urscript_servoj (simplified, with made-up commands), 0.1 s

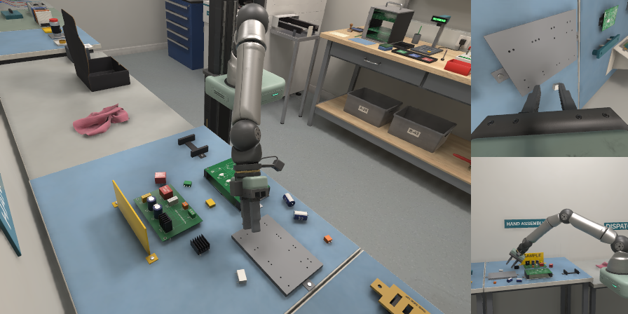R joints 40 59 -1 70 34 15 33, 659 -484 921, 56 -29 -78, 78 -13 61, 34. Torso joints 580. Base. Camera 989 -850 1485, -60 54 -59, 62 78 7
servoj([0.6956, 1.0300, -0.0137, 1.2254, 0.6009, 0.2639, 0.5734])
rq_move(176)
set_torso([0.580])
set_base([0.000, 0.000, 0.0000])

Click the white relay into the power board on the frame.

servoj([0.7014, 1.0797, -0.0365, 1.1456, 0.7557, 0.2989, 0.8133])
set_base([0.000, 0.000, -0.0001])
